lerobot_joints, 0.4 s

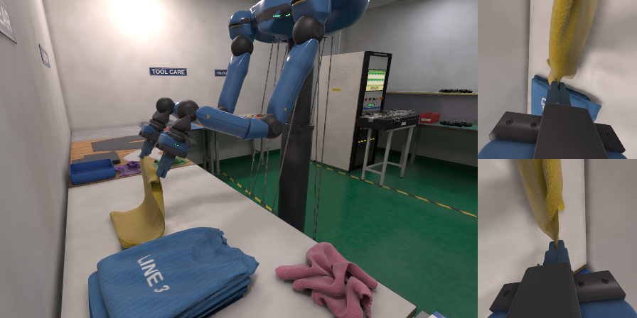R joints -12 17 92 -6 -81 -78, 634 -120 1000, 49 0 -87, 87 0 49, 5. L joints -12 17 92 -6 -81 -79, 633 123 999, 48 0 -88, -88 0 -48, 4. Torso joints 796. Base. Camera 830 895 1278, -52 -80 -29, -84 55 -1
{"right_j1.pos": -12.1, "right_j2.pos": 17.3, "right_j3.pos": 92.0, "right_j4.pos": -5.8, "right_j5.pos": -80.7, "right_j6.pos": -78.5, "right_grip.pos": 5, "left_j1.pos": -11.7, "left_j2.pos": 17.2, "left_j3.pos": 92.1, "left_j4.pos": -5.6, "left_j5.pos": -80.9, "left_j6.pos": -78.8, "left_grip.pos": 4, "t1.pos": 796.3, "forward.pos": 0.0, "left.pos": 0.0, "turn_left.pos": 0.0}

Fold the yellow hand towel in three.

{"right_j1.pos": -12.8, "right_j2.pos": 11.2, "right_j3.pos": 93.5, "right_j4.pos": -5.3, "right_j5.pos": -80.9, "right_j6.pos": -77.0, "right_grip.pos": 4, "left_j1.pos": -12.5, "left_j2.pos": 11.2, "left_j3.pos": 93.4, "left_j4.pos": -4.9, "left_j5.pos": -81.1, "left_j6.pos": -77.7, "left_grip.pos": 4, "t1.pos": 796.3, "forward.pos": 0.0, "left.pos": -0.1, "turn_left.pos": 0.0}
